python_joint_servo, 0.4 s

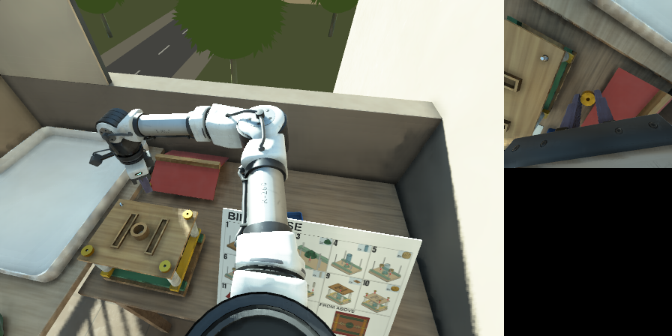R joints 3 96 -99 88 -84 80 -41, 671 368 155, 0 1 -100, 82 57 1, 25. Torso joints 661. Base. Camera 249 7 712, 68 6 -73, 9 -100 0
arm.servo_j([0.056, 1.670, -1.732, 1.544, -1.469, 1.403, -0.711])
arm.gripper.move(0.025)
torso.move(0.661)
base.move(0.000, 0.000, 0.000)

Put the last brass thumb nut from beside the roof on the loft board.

arm.servo_j([0.029, 1.689, -1.676, 1.591, -1.456, 1.459, -1.450])
arm.gripper.move(0.016)
